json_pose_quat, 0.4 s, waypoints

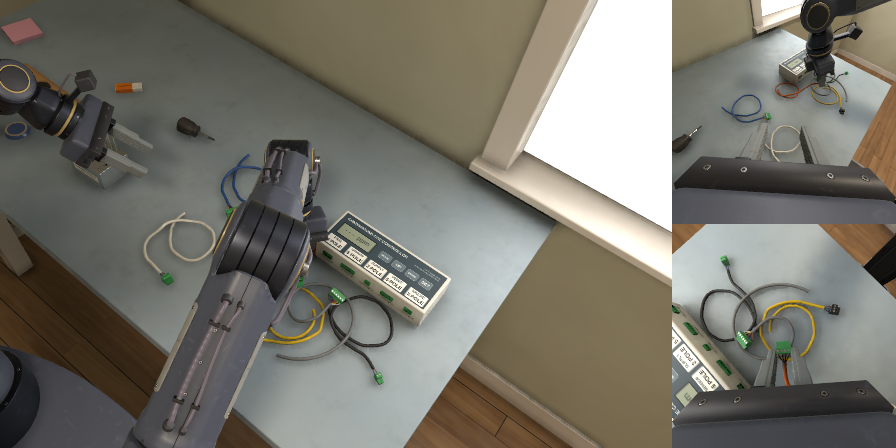R 534 -91 74, -25 -28 -93, -74 67 0, 20. L 485 207 217, 44 -63 -64, -82 -58 0, 46. Camera 53 -392 969, 55 27 -79, 55 -83 9
{"right": {"position": [0.534, -0.091, 0.074], "rotation": [0.174, 0.397, -0.898, 0.077], "gripper": 0.020}, "left": {"position": [0.485, 0.207, 0.217], "rotation": [0.195, 0.804, -0.417, 0.377], "gripper": 0.046}}

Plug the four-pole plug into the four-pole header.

{"right": {"position": [0.538, -0.124, 0.074], "rotation": [0.151, 0.595, -0.780, 0.117], "gripper": 0.000}}
